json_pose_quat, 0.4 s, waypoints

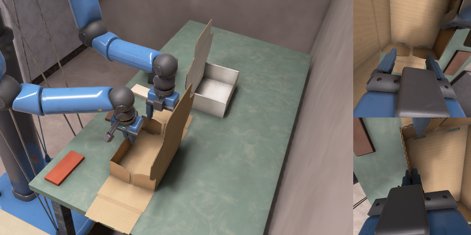R 407 12 42, 1 26 -97, 100 0 1, 7. L 481 101 84, 2 0 -100, -100 1 -2, 81. Base. Camera 777 -708 888, -21 71 -67, 93 37 9
{"right": {"position": [0.407, 0.012, 0.042], "rotation": [0.090, -0.702, -0.700, -0.094], "gripper": 0.007}, "left": {"position": [0.481, 0.101, 0.084], "rotation": [0.005, -0.703, 0.712, -0.007], "gripper": 0.081}, "base": [0.000, 0.000, 0.000]}

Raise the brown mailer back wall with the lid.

{"right": {"position": [0.407, 0.013, 0.033], "rotation": [0.089, -0.705, -0.697, -0.094], "gripper": 0.035}, "left": {"position": [0.483, 0.102, 0.073], "rotation": [0.006, -0.703, 0.712, -0.006], "gripper": 0.080}}
